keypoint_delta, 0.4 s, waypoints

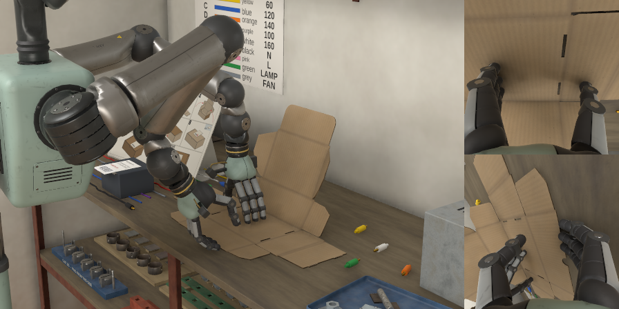R -27 702 1654, 56 80 21, -75 60 -28, 54, tips 0 -36 145, 23 36 147, 0 36 147, -23 40 147. L 16 723 1863, 5 100 1, -49 1 87, 126, tips 0 76 145, 23 -74 147, 0 -74 146, -23 -74 146. Base. Camera 1591, 0 30 96, 100 1 0

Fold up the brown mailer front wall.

R507494506498501497505496500t500500500i500499500m500498499r500490501 L497516496503496498489503512t500489505i500521505m500500500r500500500 B500500500
